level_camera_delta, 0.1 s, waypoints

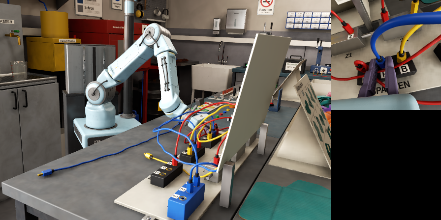R 183 341 1050, 76 39 -53, -57 1 -82, 15. Camera 393, 1 24 97, 100 -4 0

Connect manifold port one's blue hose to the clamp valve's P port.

R501500501500500502506
